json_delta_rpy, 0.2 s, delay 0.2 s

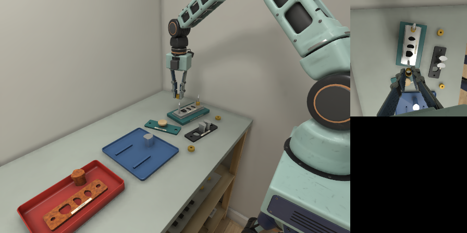R 577 -191 144, -1 0 -100, -98 -21 1, 19. Base. Camera 98 471 514, 51 -68 -52, -80 -61 1

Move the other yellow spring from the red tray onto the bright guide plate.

{"arm": {"position": {"x": -0.1, "y": -0.2, "z": -1.7}, "grip": 0.11}}
